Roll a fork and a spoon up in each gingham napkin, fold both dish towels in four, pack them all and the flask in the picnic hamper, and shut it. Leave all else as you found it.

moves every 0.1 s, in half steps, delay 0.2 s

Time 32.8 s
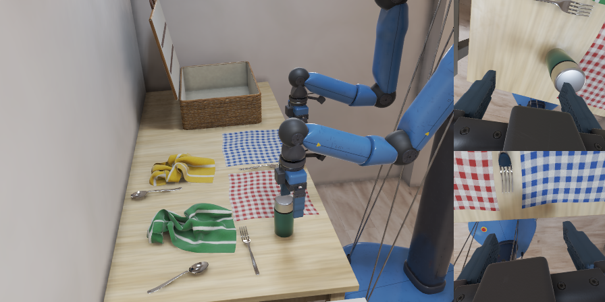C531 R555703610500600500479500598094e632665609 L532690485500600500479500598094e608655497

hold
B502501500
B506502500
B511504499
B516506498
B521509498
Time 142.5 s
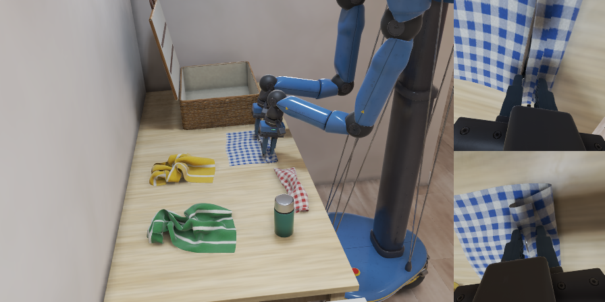C531 R521726658482598499598518509022e610678668 L526726616483599499598517508022e602675573

R476500498499500499500 L476500498
R476500498 L476500498
R478500496 L476500498
R478498496 L476502498
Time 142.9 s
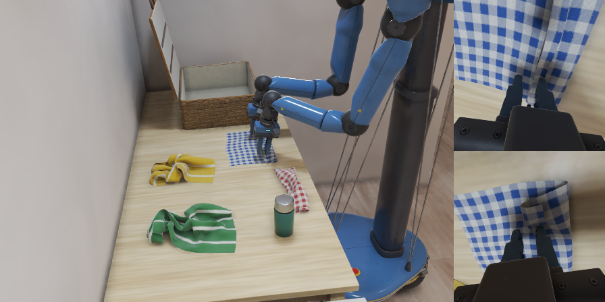C531 R515726657483599498598517509022e605678667 L520726616482598498598518508022e599674574

R479500498 L476502498
R477500499 L476502498
R479502498 L479502498
R487500498 L486500499
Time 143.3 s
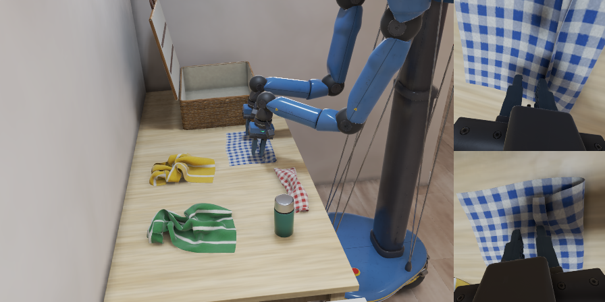C531 R509726657483599498598517509022e598677667 L514727615482598498598518508022e594672576

hold
hold
hold
hold
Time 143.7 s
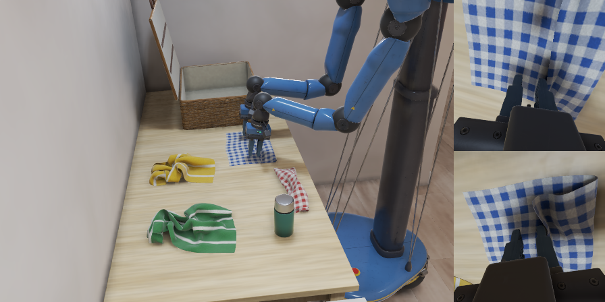C531 R508726657483599498598517509022e597677667 L512727615482598498598518508022e592672577

hold
R503502500
L499500501
hold
hold
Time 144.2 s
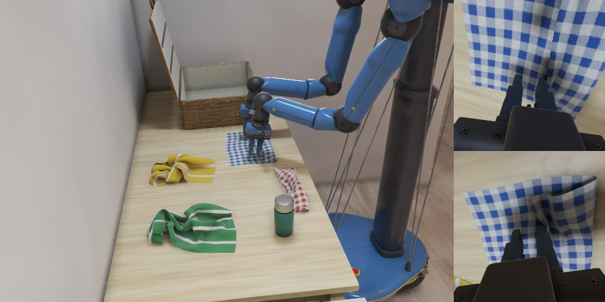C531 R508727657483599498598517509022e597677667 L512727615482598498598518508022e592672576

hold
R485498498500502497512 L486498497502500496512
R468496497500502494500 L471496495500500492500
R453498497502500490500 L455496495500500489500
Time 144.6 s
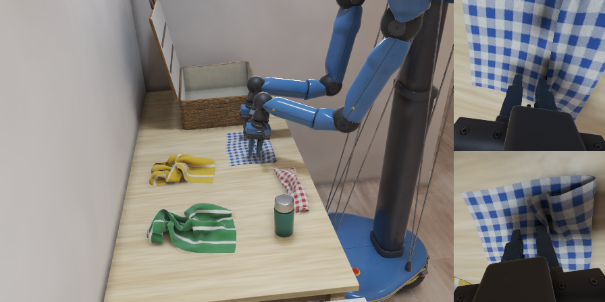C531 R508727657483599498598517509022e597677667 L512727615483598499598518508022e592672577

R446500498502500487500 L444498495501500486500
R445500496502500485500 L438500495502500485500
R449502495502500485500 L441500495502500485500
R461502496500500489500 L455500495500500489500
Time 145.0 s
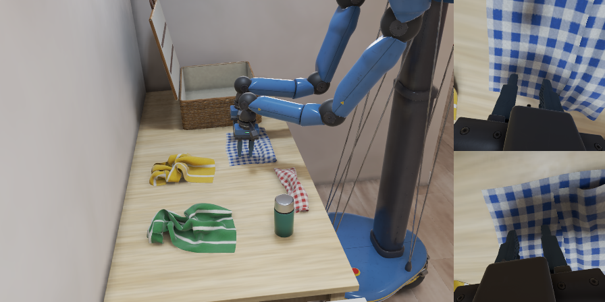C531 R496726656493600500599507508034e579672665 L499727614494600499599506509034e576664581

R476500498499500493500 L470498497500500494500
R490498498500500497500 L487498498500500497500
R497498500
hold
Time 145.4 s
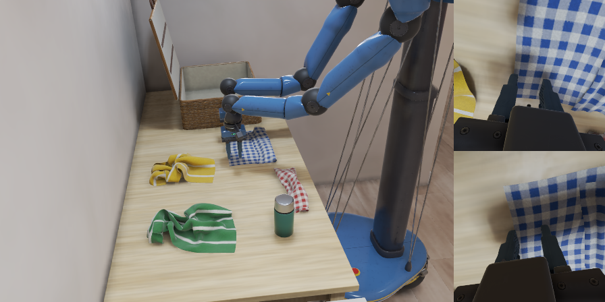C531 R490727655500600500600500508034e570668664 L492727613500600500600500509034e566656583

hold
R500508500 L499508501
R500516500 L499516501
R500518500 L499518501
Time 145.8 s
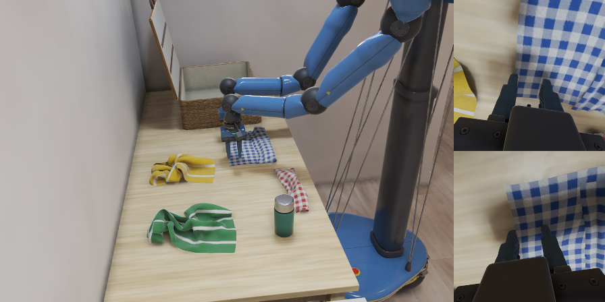C531 R490727655499600500600501508034e569668664 L492727613500600500600500509034e565656583

R501516499 L499516501
R501508499500498500500
L501502499
R500500500
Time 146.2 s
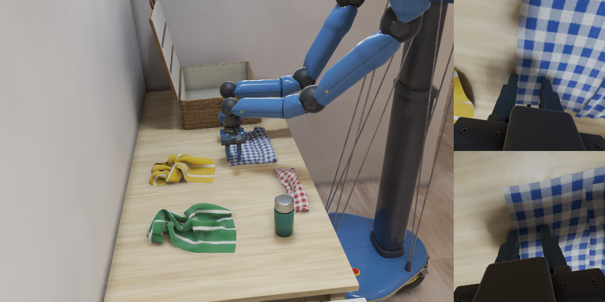C531 R490731655500600500600500508034e569667664 L492731613500600500600500509034e564654584

hold
L500500500
R500502500 L500502500
R500504500 L500504500
R500506500 L500506500
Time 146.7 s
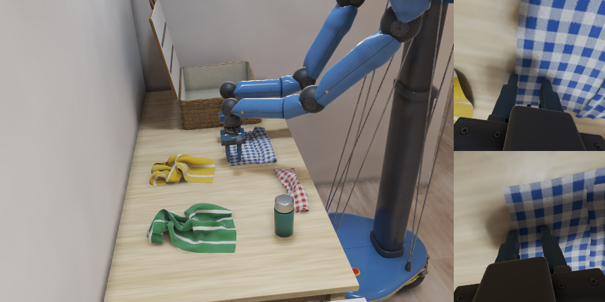C531 R490731655500600500600500509034e569667664 L492731613500600500600500509034e564654584

L500508500
R500508500
hold
hold
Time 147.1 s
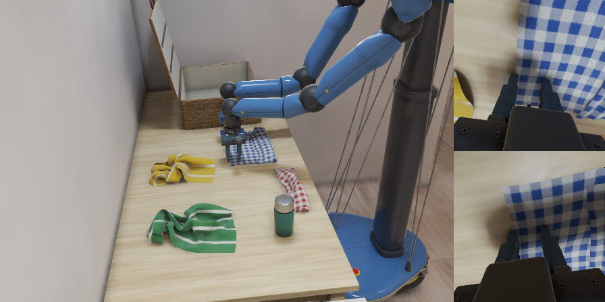C531 R490731655499600500600501509034e569667664 L492731613500600500600500509034e563654584

R500506500500500500497 L500508500500500500497
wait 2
R500508500500500500497 L500506500
L500506500500500500497
R500506500500500500497
